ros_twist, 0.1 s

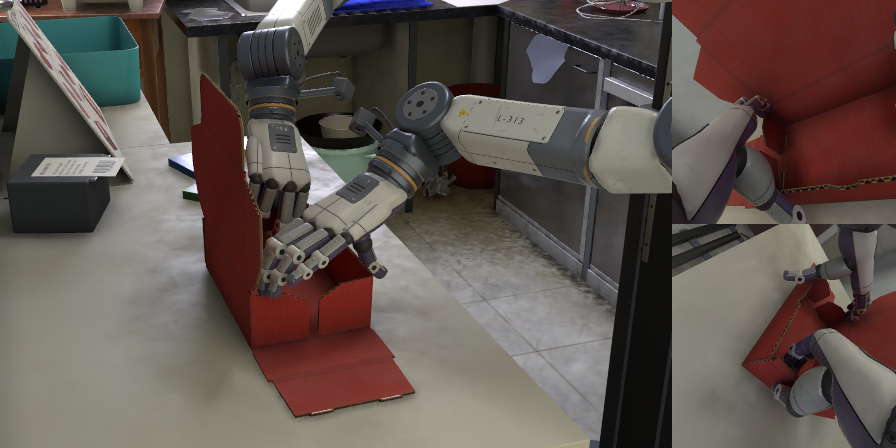R 488 -132 818, 21 -14 -97, 11 99 -11, 3, tips 16 38 122, 22 57 123, 6 56 123, -10 41 57, -22 41 52. L 512 46 822, 21 0 -98, -97 -16 -21, 96, tips 15 36 107, 21 -129 107, 4 -130 108, -13 -130 104, -30 -124 84. Base. Camera 941 912 1311, -42 -82 -39, -89 46 0

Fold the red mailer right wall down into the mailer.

right_twist: {linear: {x: 0.002, y: 0.000, z: -0.010}, angular: {x: -0.31, y: 0.10, z: 0.00}}
right_gripper: {position: 0.000}
right_thumb: {thumb_x: 0.000, thumb_y: 0.000, thumb_z: 0.000}
right_index: {index_x: 0.000, index_y: 0.000, index_z: 0.000}
right_middle: {middle_x: 0.000, middle_y: 0.000, middle_z: 0.000}
right_ring: {ring_x: 0.000, ring_y: 0.000, ring_z: 0.000}
right_little: {little_x: 0.000, little_y: 0.000, little_z: 0.000}
left_twist: {linear: {x: 0.000, y: 0.000, z: 0.000}, angular: {x: 0.00, y: 0.00, z: 0.00}}
left_gripper: {position: 0.096}
left_thumb: {thumb_x: 0.000, thumb_y: 0.000, thumb_z: 0.000}
left_index: {index_x: 0.000, index_y: 0.000, index_z: 0.000}
left_middle: {middle_x: 0.000, middle_y: 0.000, middle_z: 0.000}
left_ring: {ring_x: 0.000, ring_y: 0.000, ring_z: 0.000}
left_little: {little_x: 0.000, little_y: 0.000, little_z: 0.000}
cmd_vel: {linear: {x: 0.000, y: 0.000}, angular: {z: 0.00}}
